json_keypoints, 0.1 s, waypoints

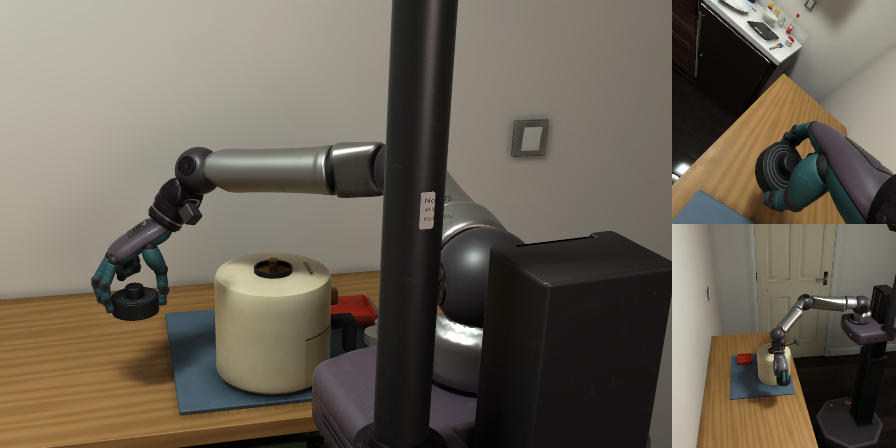R 632 303 178, -1 -1 -100, 7 100 -1, 68, tips 15 4 125, 25 86 125, 6 88 125, -11 43 56, -22 42 51. Base. Camera -693 472 778, 88 -34 -33, -35 -93 3
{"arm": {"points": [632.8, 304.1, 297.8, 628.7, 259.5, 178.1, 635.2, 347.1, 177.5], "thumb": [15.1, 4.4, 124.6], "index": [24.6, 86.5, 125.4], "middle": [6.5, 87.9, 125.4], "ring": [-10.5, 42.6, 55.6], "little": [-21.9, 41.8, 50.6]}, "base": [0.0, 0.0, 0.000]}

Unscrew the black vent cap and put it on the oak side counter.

{"arm": {"points": [632.0, 346.0, 162.8, 615.3, 313.1, 42.7, 649.0, 379.0, 42.8], "thumb": [17.0, 31.8, 122.4], "index": [22.9, 72.2, 124.2], "middle": [6.4, 75.0, 124.0], "ring": [-10.3, 42.6, 55.5], "little": [-21.3, 41.3, 51.1]}, "base": [0.4, -0.6, 0.000]}
